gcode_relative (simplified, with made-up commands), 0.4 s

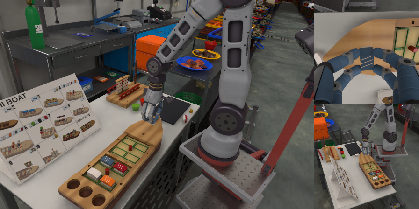R 411 -288 959, 8 3 -100, 95 31 9, 21, tips 18 -18 146, 18 19 146, -18 19 146, -18 -17 146. Base. Camera 956 265 1507, -62 -59 -52, -73 68 10

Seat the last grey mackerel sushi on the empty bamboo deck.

G91 G1 X74.7 Y40.4 Z-10.6 A0.1 B-0.1 C0.5 S5.9
